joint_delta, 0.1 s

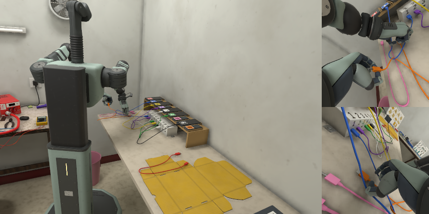R joints 99 -4 25 69 66 -53 129, 439 -208 18, 4 -12 -99, -93 -37 0, 15, tips 14 20 90, 14 58 92, 5 37 62, -8 34 55. L joints 116 -2 30 103 -1 13 -27, 463 -58 72, -14 -16 -98, -77 64 1, 2, tips 13 -28 91, 15 -48 92, 5 -38 53, -8 -36 47. Torso joints 752. Base. Camera -1092 -475 647, 94 0 -33, 3 -100 8

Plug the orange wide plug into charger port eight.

R488492483478494493485501t499500500i500500500m500500500r500500499 L500500500500500499500498t500495498i501506497m500500500r500500500 B500500500
